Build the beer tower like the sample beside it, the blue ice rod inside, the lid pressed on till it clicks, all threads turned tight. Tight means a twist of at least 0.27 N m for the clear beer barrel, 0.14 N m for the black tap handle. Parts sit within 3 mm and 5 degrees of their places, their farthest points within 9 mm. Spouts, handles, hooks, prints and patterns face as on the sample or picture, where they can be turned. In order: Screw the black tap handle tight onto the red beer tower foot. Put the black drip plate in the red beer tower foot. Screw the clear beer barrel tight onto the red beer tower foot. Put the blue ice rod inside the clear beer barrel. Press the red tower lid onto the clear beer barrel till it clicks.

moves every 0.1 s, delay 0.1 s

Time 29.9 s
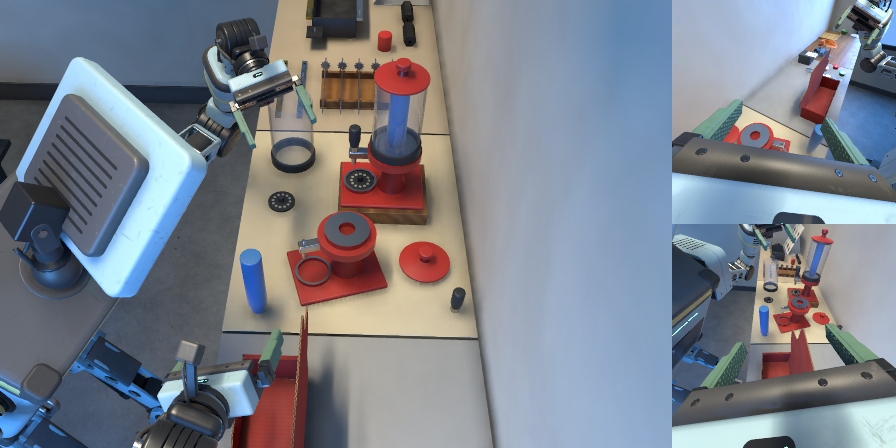C549 R466689358517542589594467498110e424731284 L476690466541539417409517463110e431741528

hold
R500498500 L500498500
R499493500e498491498 L499493500e503495499
R499487500e496483496 L499487500e504490498
R499481500500500499500e495478497 L499481500e503484498
R500476500e496474498 L499477501500500499500e503479499
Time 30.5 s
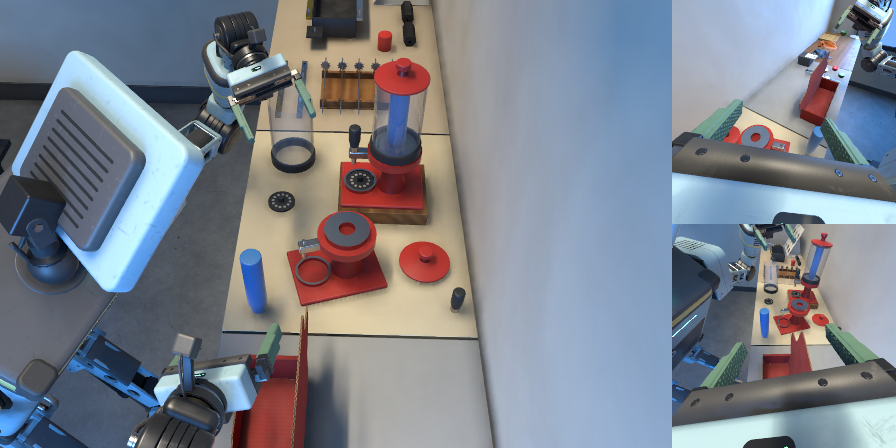C549 R465685358516542589594467498110e423727283 L476687466541539417409517463110e432738527

R500473500e497471499 L500474501e503476500
R499477501e497474500 L500476500e502478500
R499478501e496475500 L499478500e500478500
R500478500e496476500 L499479500e499480500
R500478500e496476500 L500478500e500480500
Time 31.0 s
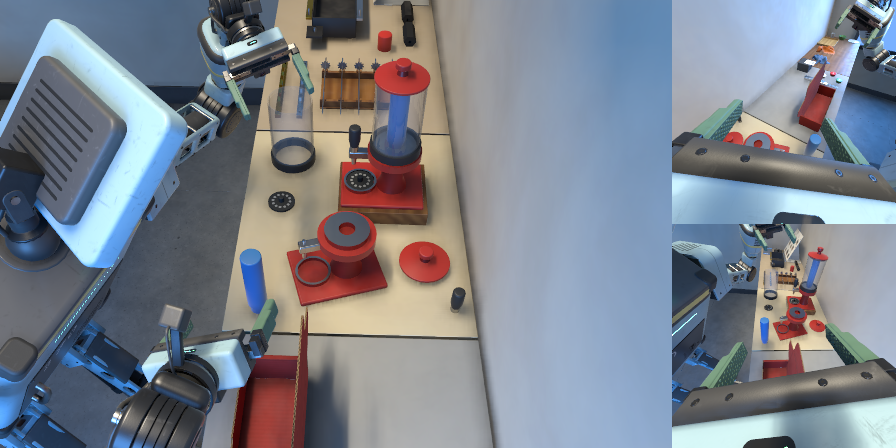C549 R465670358517542589594466498110e421712283 L475672466541538417409518463110e433725527

R499481500499500499500e495478500 L500480501e500482499
R499480500e494477501 L500481501e499482499
R500478500e494475501 L499478500499500499500e498480499
R500478500e493475501 L499478500e498480500
R499481500e492478501 L500482500e498481499
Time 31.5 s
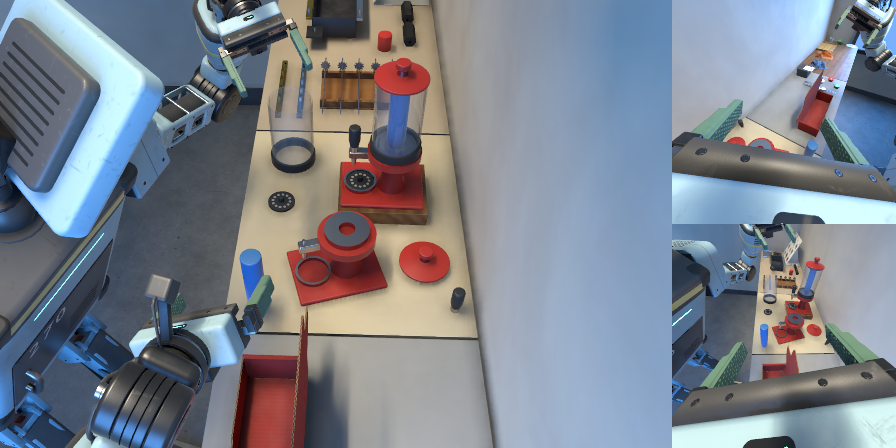C549 R465659358517542589594465498110e418699283 L475661466541537417409518463110e433714527

R500481500e492477502 L500481500e497480500
R500481500e491476502 L500480500e497479500
R501483500e490477502 L501482500e497480499
R502487499500500501500e489480503 L502487500501500501500e495483499
R503494499501500501500e488486503 L503493500e495489498
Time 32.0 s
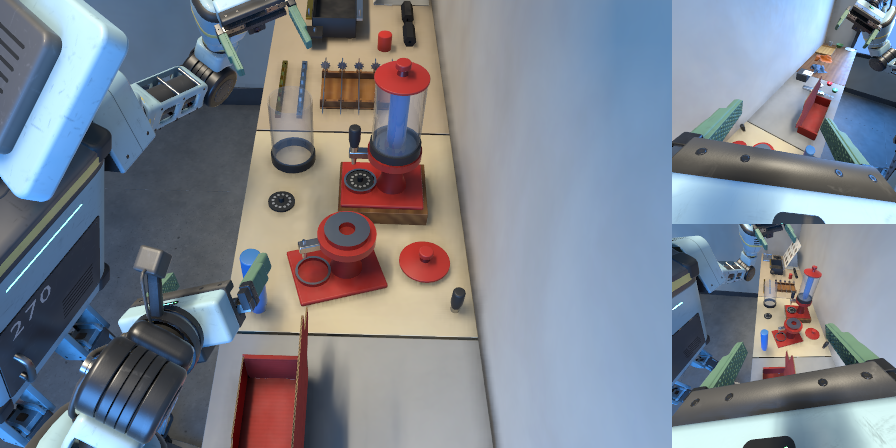C549 R465648358517542589594466498110e414685284 L475650466541537417409518463110e431703527

R503501499501500501500e493495502 L503500499500499502500
R502504499 L502502499
L501501500
R499496501 L499497501500500499500
hold
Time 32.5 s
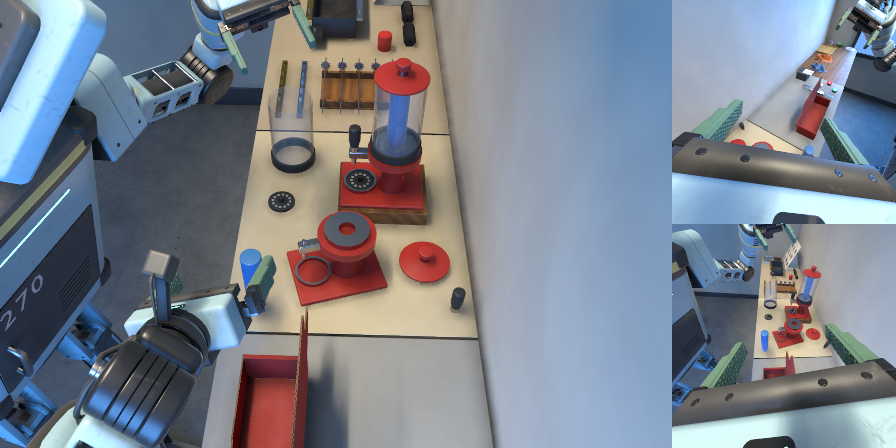C549 R466648357516542589594467498110e410683285 L477650466541539417409516462110e430700526

L500499500500500500460
L504506496500500500460
L508515492500500500460
L514527487500500500471
L520536482501499500500
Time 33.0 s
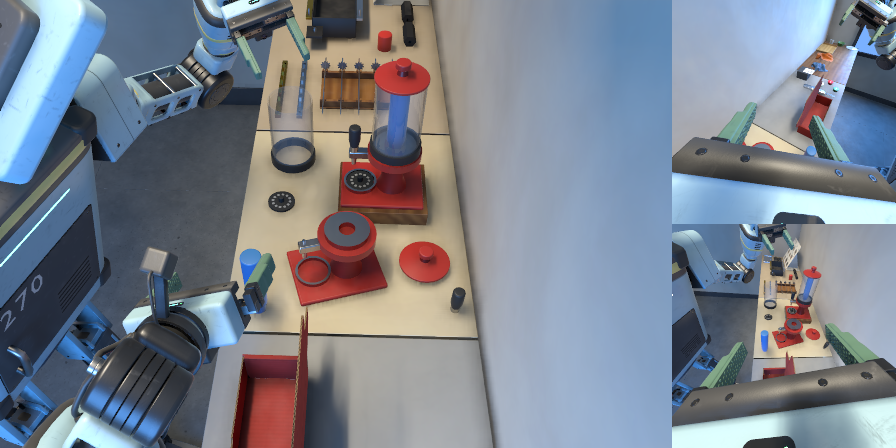C549 R466648358516542589594467498110e411682285 L479655463541539417409516462067e430702525

L523542480501498502500
L524543479501497505500
L526544479503495507500
L527544480504493509500
L527544480504491511500
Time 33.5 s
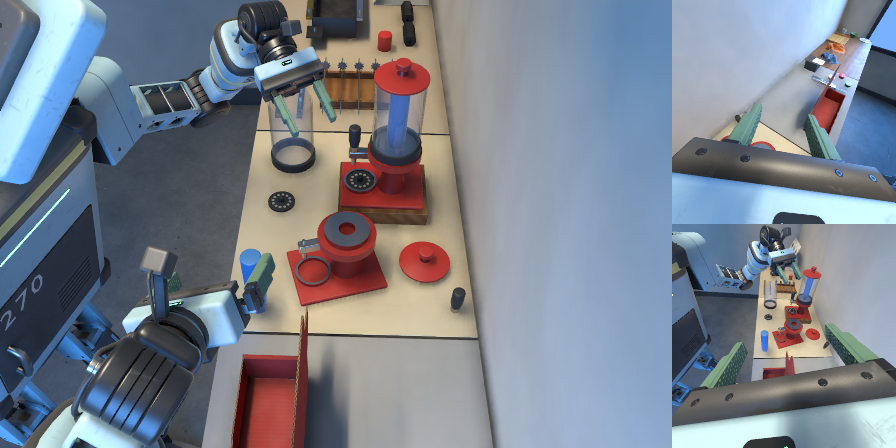C549 R466648358517542589594467498110e411682285 L492678452542545421410510458060e428713521

L528544481504489512500e506496499
L529542482504487512500e511495497
L529540483505487512500e516494494
L528538484505486512500
L528536486504485511500
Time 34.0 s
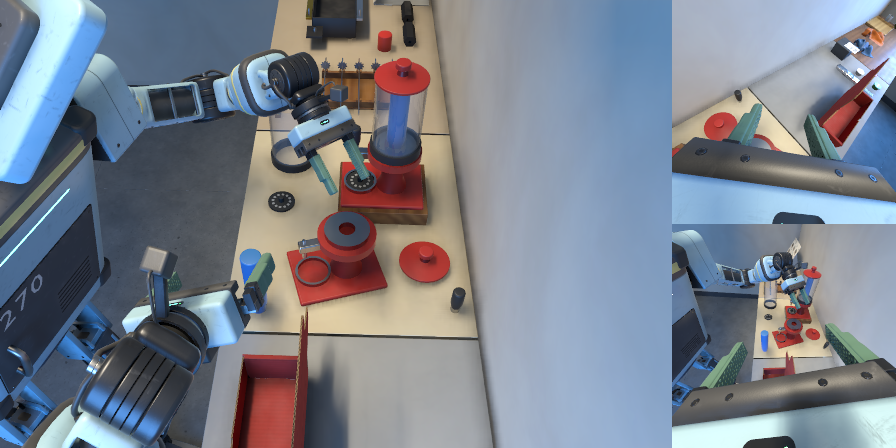C549 R466647358517542589594467498110e411682285 L507702441545562435420495440060e432711519

L527535487504484510500
L527532488504484509500
L527530489504484509500
L526529489504483509500
L525528490504482507500
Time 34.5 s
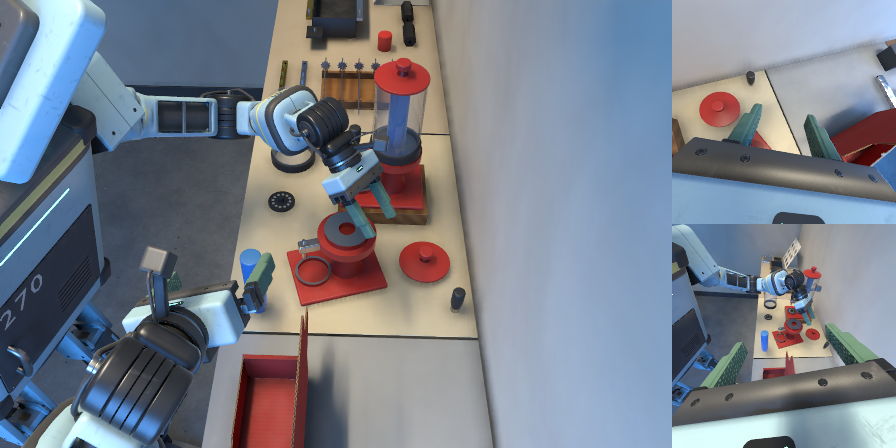C549 R466648358517542589594467498110e411682285 L522721433549575455443488419060e444714507

L525527491504483506500
L525526492504483506500
L525525493504482505500
L524525494504481504500
L524524494504481503500
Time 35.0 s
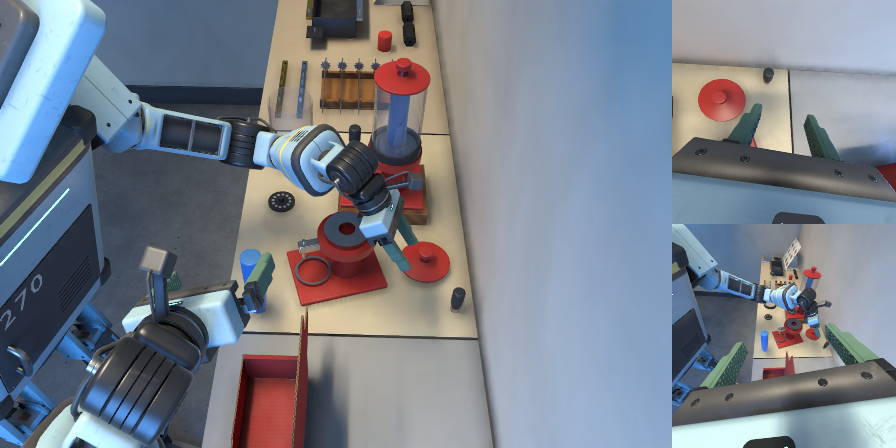C549 R466648358517542589594467498110e411682285 L536736428551583478475490404060e453718490

L524523495504482502500
L523522497504482501500e513495474
R500500500 L523522499503481500500e514489479
L523522500503481499500e514486479
L522523502503483498500e513485478
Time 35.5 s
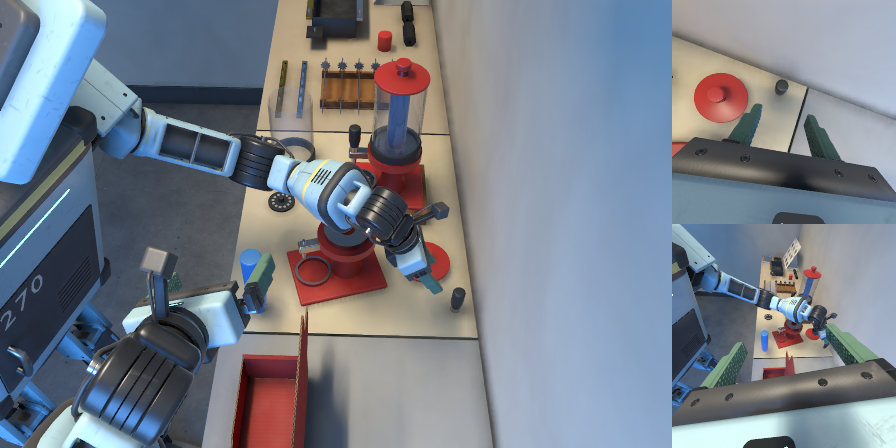C549 R466648358517542589594467498110e411682285 L549749426552586503511497401060e461716474

L521524503503485498500e512485477
L517521504502490499500e509487481
L511517503501496499500e506492489
L506509502e503495496
Le501499500
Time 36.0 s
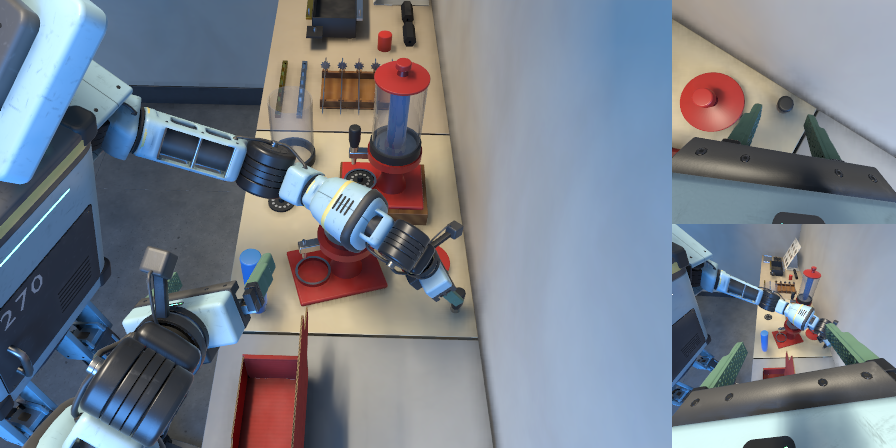C549 R466648357517542589594467498110e411682285 L558760427552584517529501404060e466709463

hold
hold
L505508501
L509516501e504494488
L511520501e505491483
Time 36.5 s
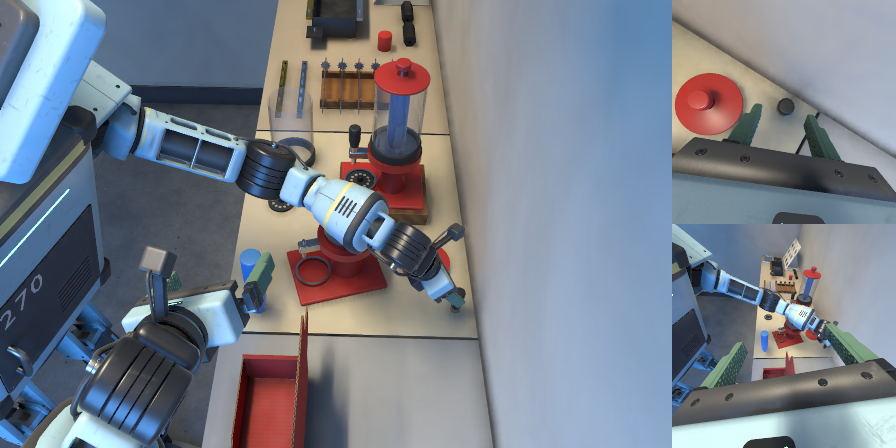C549 R466647358517542589594467498110e411682285 L559763428552584517529501404060e466708462

L512518502e504491480
L510516503e503493479
L508512503e502494480
L504506502e501496488
Le501499496
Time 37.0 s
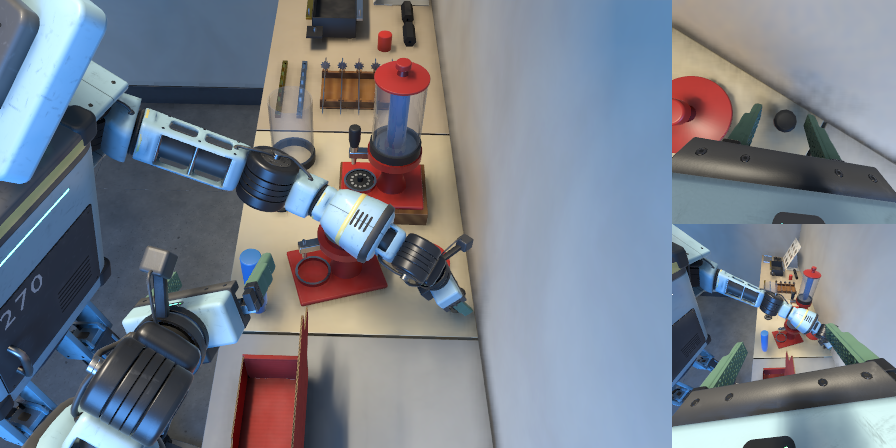C549 R466648358517542589594467498110e411682285 L565771429552584517529501404060e468704451

L500500500
L500500500500500500460
L500500500500500500460
L500500500500500500460
L500500500500500500464
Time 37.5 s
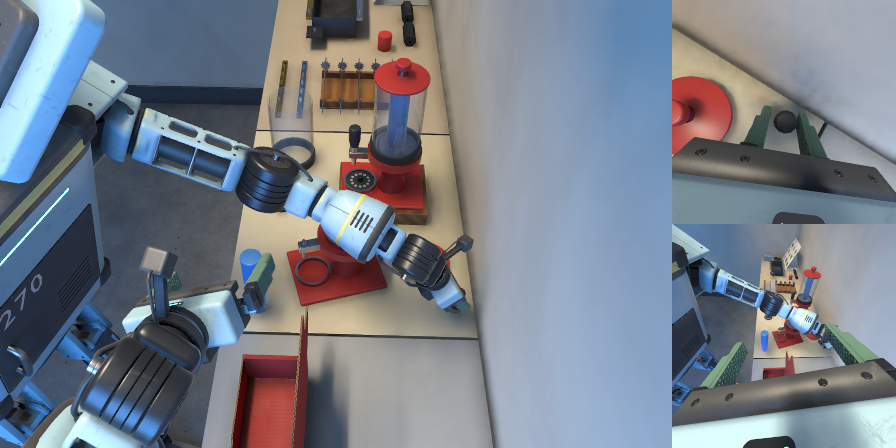C549 R466648358517542589594467498110e410682285 L565771429552584517529501404029e468704451

hold
hold
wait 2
L499491499
L497482499
L490473501500499500500
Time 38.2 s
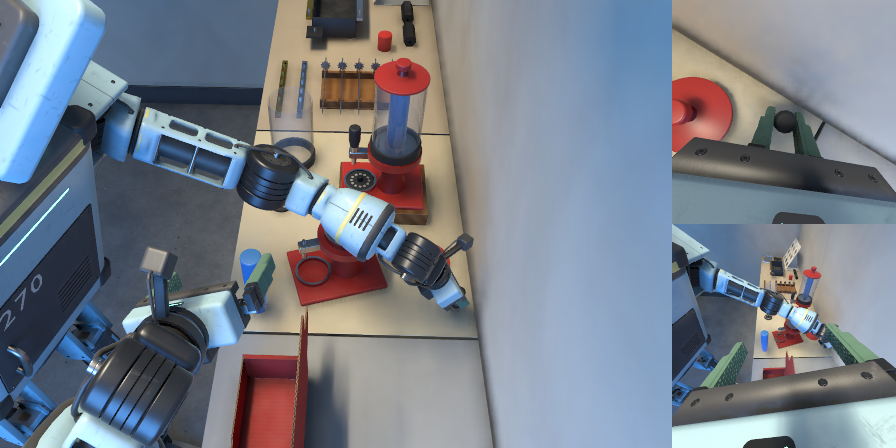C549 R466648357517542589594467498110e410682285 L564768429552583517529501404026e468703452

L483467502
L476463505500498501500
L470461507
L464462510500498500500
L460465512499498500500
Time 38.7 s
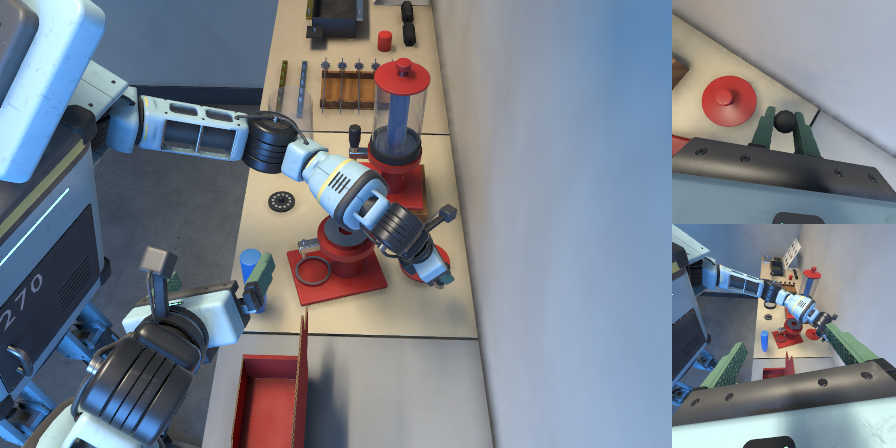C549 R466647358517542589594467498110e410682285 L554751431552584518531501405026e468701473

L457470513500498501500
L456474513500498501500
L454478513500498501500
L452482514500497501500
L451487515
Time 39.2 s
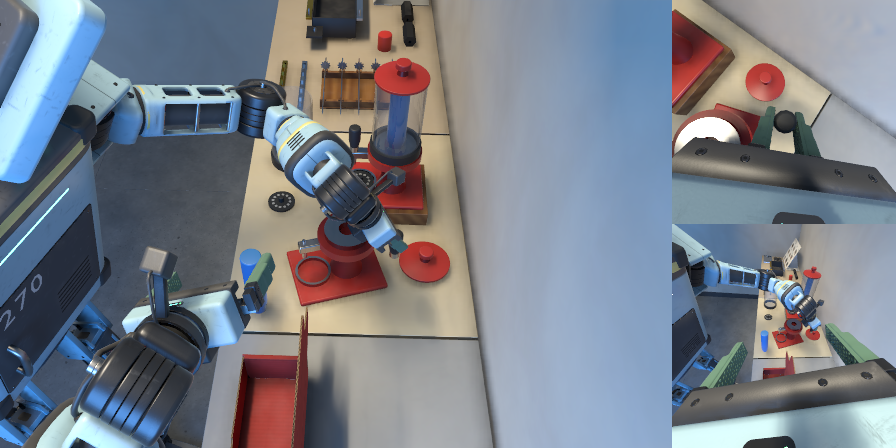C549 R466648358516542589594467498110e410682285 L528734439552583519535500406026e462697494

L449490514500498501500
L448493514500498501500
L448496514500498501500
L450500513500497501500e485493522
L453504512
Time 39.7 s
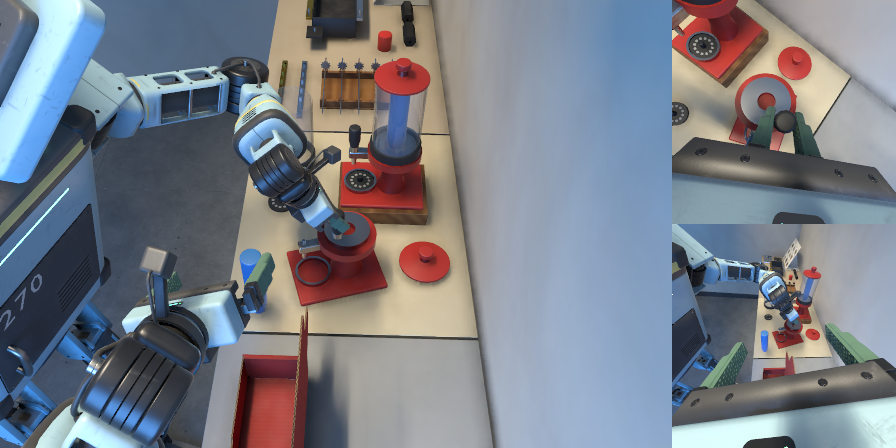C549 R466648358516542589594467498110e410682285 L500730447551584521538500408026e453694509

L462507510
L474509507
L487510503500499500500
L496509500
L499506500
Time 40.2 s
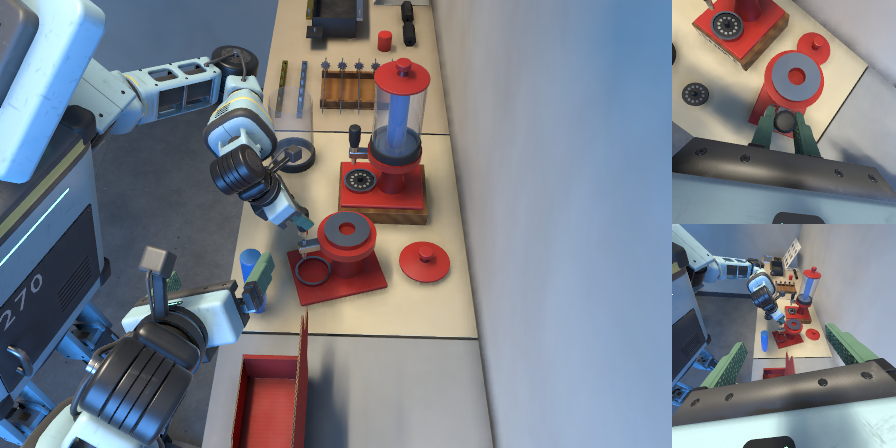C549 R466647358517542589594467498110e411682285 L485734451550584522540500408026e447693516

L500502500
hold
hold
L501505500501500500500
L501509500
L501510499
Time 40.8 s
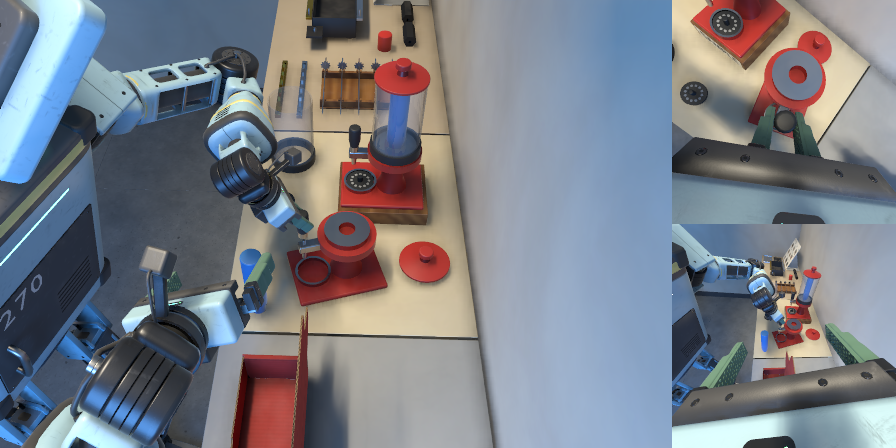C549 R466647358517542589594467498110e411682285 L485735451550583523540501408026e447694516

L501508500
L500507500
L500505500
L500503500
hold
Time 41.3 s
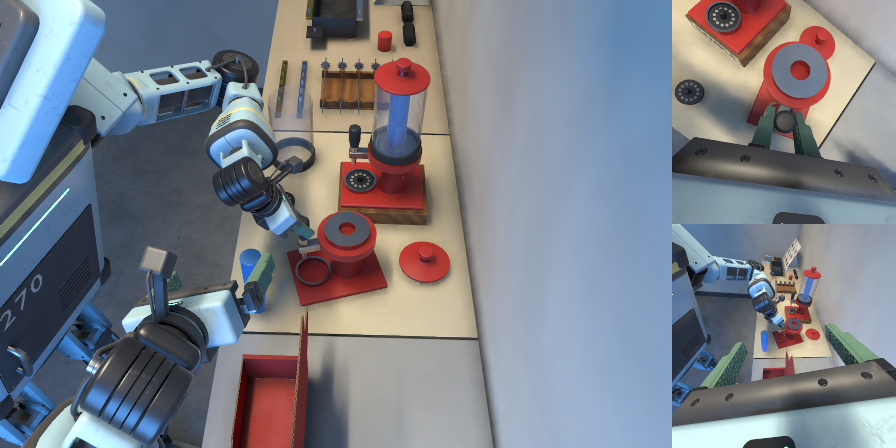C549 R466647358517542589594467498110e411682285 L485740451550583523540501408026e447696515

hold
hold
L500501500
L500503500500500500515
hold
hold
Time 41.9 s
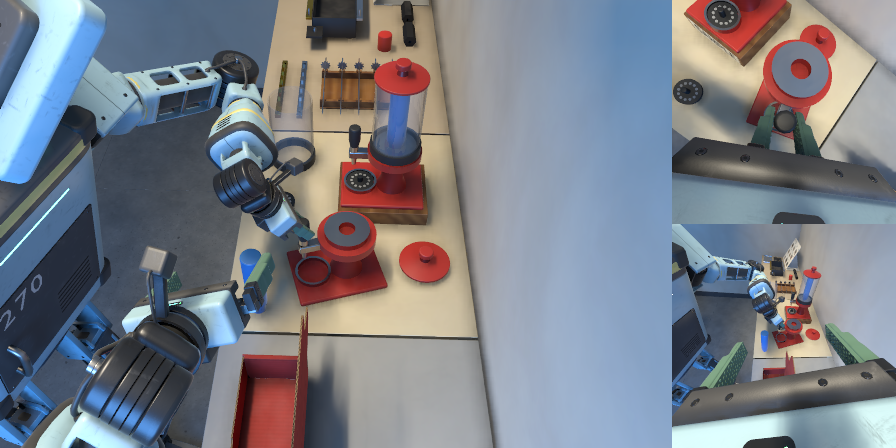C549 R466648358517542589594467498110e411682285 L485741451550583523540501408034e446696515

hold
L500500500500500501500
L499500499498500505500
L499501499496500509500
L499501500494500513500
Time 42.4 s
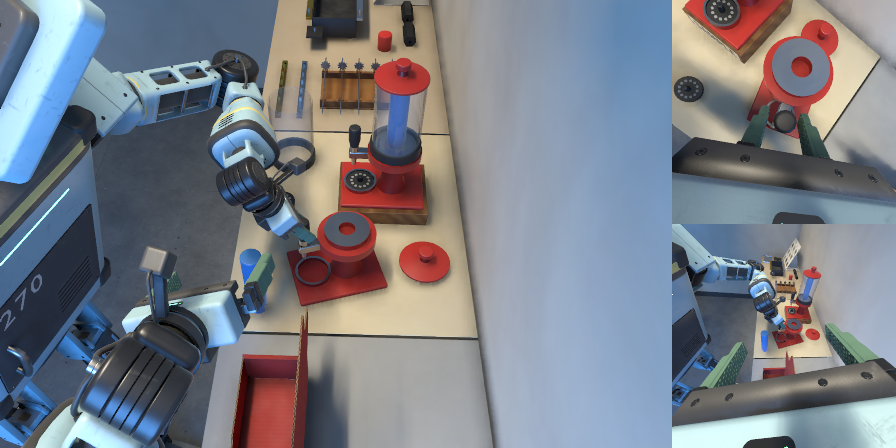C549 R466648358517542589594467498110e411682285 L485741451546586521540501408041e446696516

L498501499492501516500
L498500499492501517500
L498500499492500517500
L497500499492500516500
L497500499493500515500
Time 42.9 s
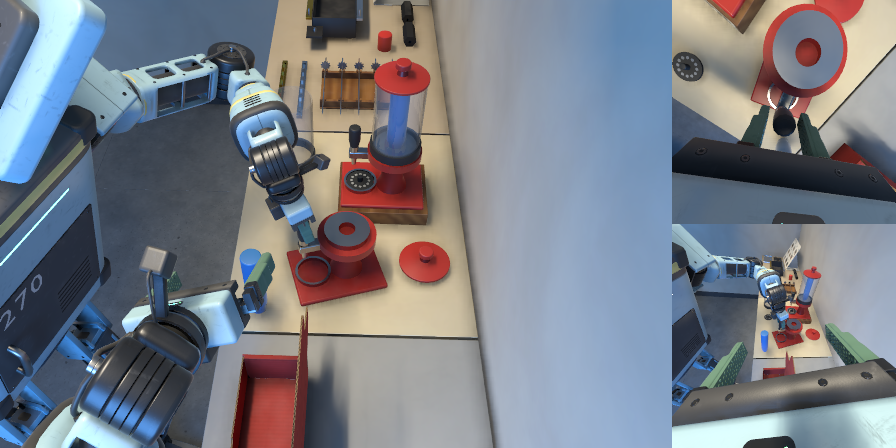C549 R466648358517542589594467498110e411682285 L484741451517598508539501408041e445692518

L498500499494500513500
L499500500496500510500
L499500500498500505500
hold
L500500500
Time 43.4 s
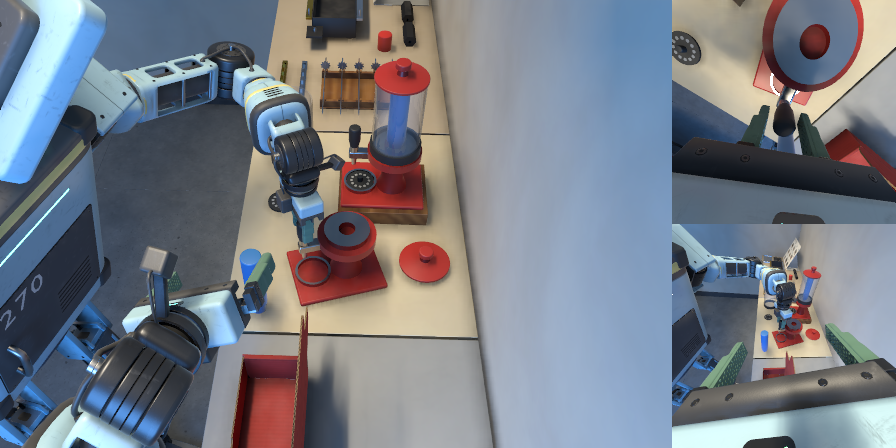C549 R466648358517542589594467498110e411682285 L483741450499600500539500408041e446691518

hold
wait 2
L500500500500498500500
L500500500500486500500
L500500500500472500500
L500500500500462500500e500498501
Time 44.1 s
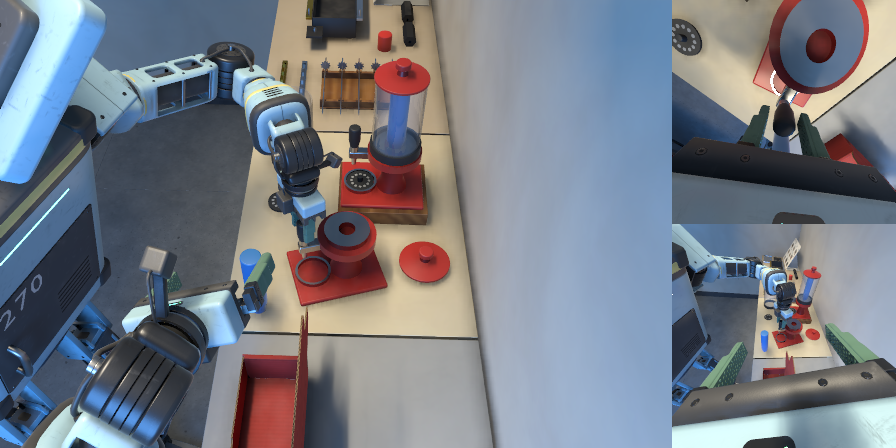C549 R466647358517542589594467498110e411682285 L483741450499600500552500415041e446692518

L500500500500456500500
L500500500500454500500
L500500500500454500500
L500500500500459500500
L500500500500467500500
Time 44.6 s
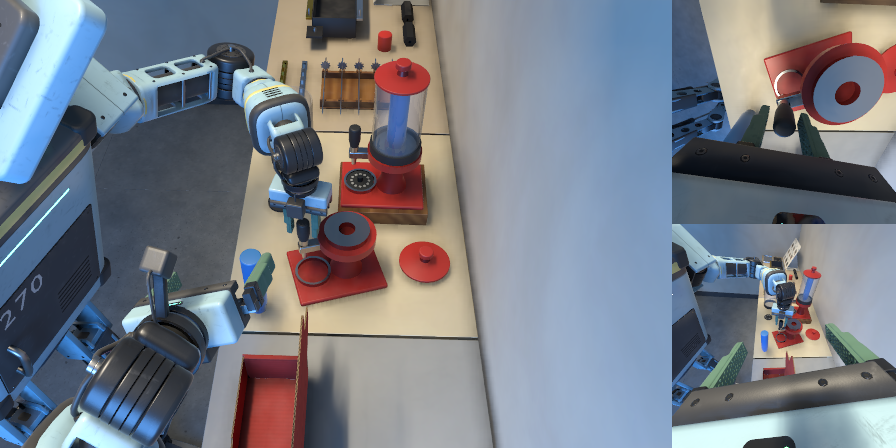C549 R466647358517542589594467498110e411682285 L483741450500600500598500482041e446692518

L500500500499481500500
hold
hold
L500500500500500501477
hold
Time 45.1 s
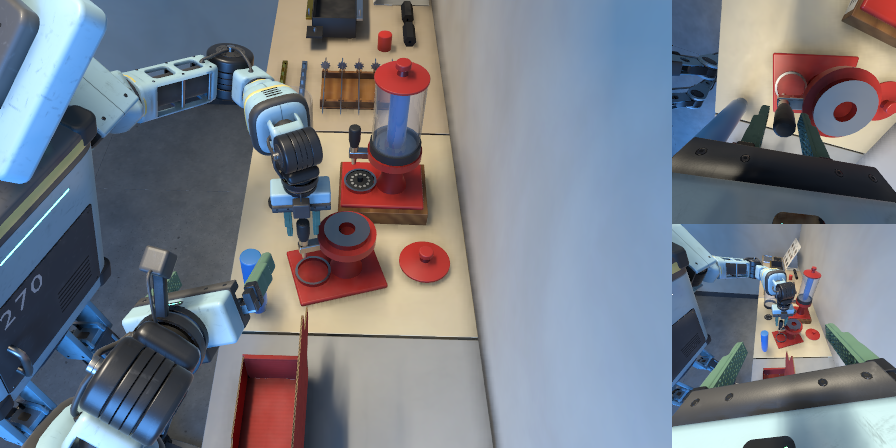C549 R466647358517542589594467498110e411682285 L483741450500600500600500505041e445692518

hold
hold
L499500500500503499500
L499500500500516499500
L499500500501532500500
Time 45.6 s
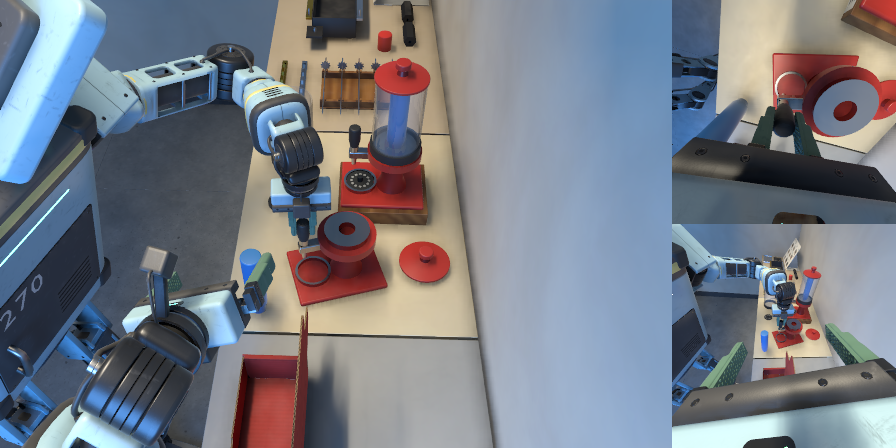C549 R466648358517542589594467498110e411682285 L483741450499600500600501501026e445692518

L499500500500544500500
L499500500500551499500
L499500500500554499500
L499500500500555499500
L499500500500555499500e501495501
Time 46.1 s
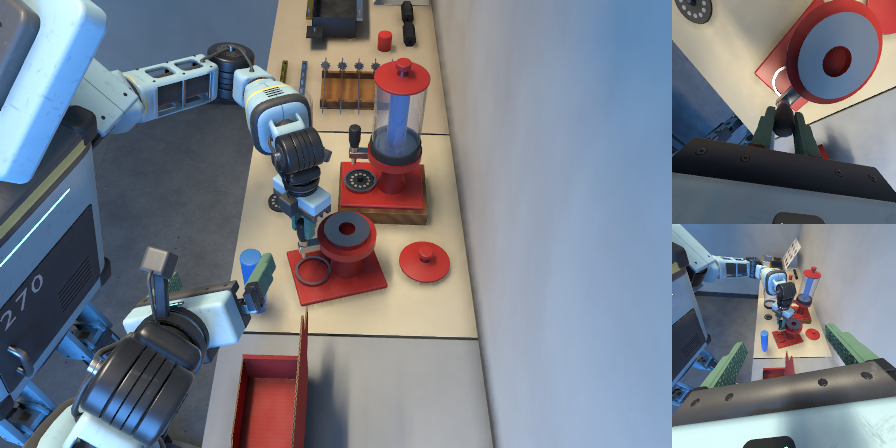C549 R466648358517542589594467498110e411682285 L483741450499600500564501423026e445692518

L499500500500556499500
L499500500500555499500
L499500500500555499500
L499500500499555499500
L499500500499555499500
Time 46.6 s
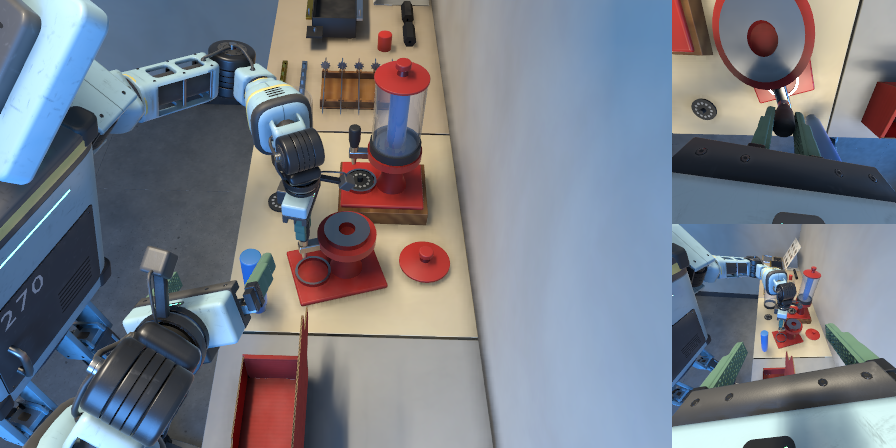C549 R466648358517542589594467498110e411682285 L483741450499600501465500406026e446691518

L499500500499555499500
L499500500499555499500
L499500500499555499500
L499500500499555499500e499494502
L499500500499555500500
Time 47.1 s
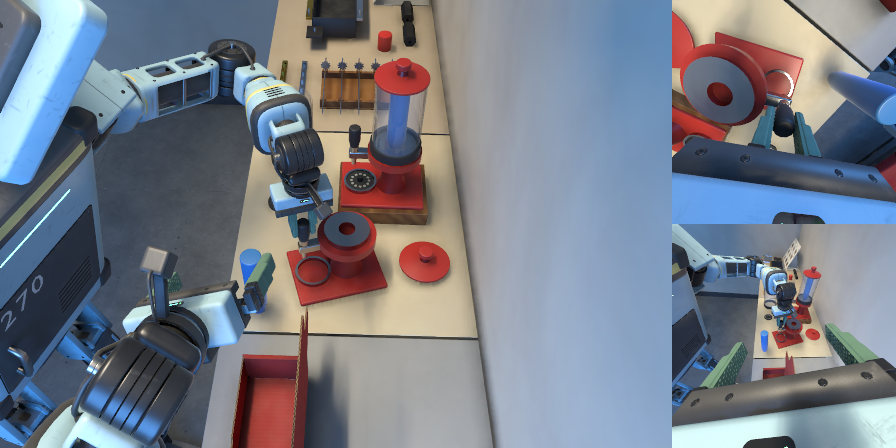C549 R466648358517542589594467498110e411682285 L483741450499600501402499483026e446690518

L499501500499555500500
L499501500499555500500
L499501500499554500500
L499501500499554500500
L500501500499555500500
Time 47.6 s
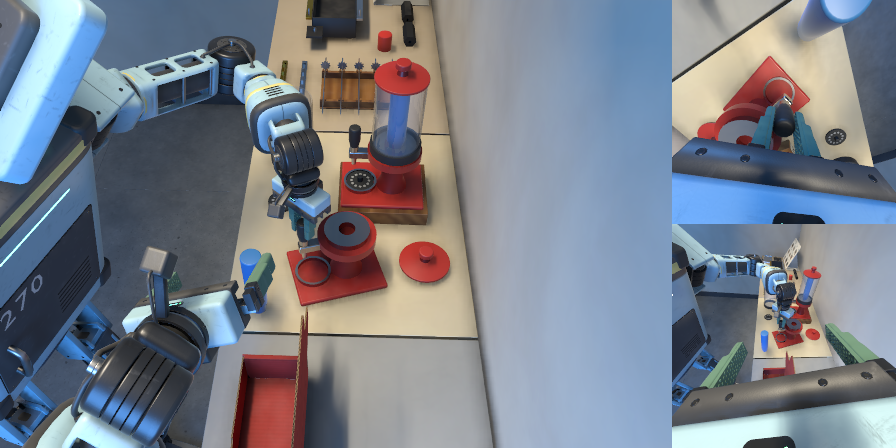C549 R466648358517542589594467498110e411682285 L483741450499600501435499576026e446689518

L500501500499555500500
L500501500499554500500
L500501500499554500500e500495501
L500501500499553500500
L500501500500548500500
